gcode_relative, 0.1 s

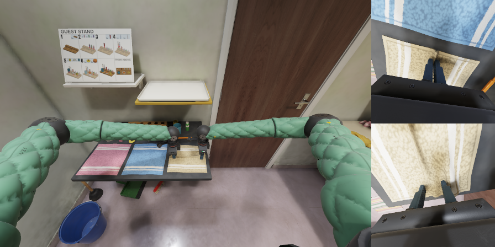R 667 -201 17, 0 0 -100, 99 -14 0, 39. L 686 -17 16, 1 0 -100, 99 -14 1, 4. Base. Head -9 37. Camera 150 -15 709, 78 -12 -61, -15 -99 0

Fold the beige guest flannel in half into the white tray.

T1 G91 G1 X0.1 Y-0.1 Z0.9
T2 G91 G1 X0.0 Y0.0 Z0.0 A0.0 B0.0 C0.0 S0.0
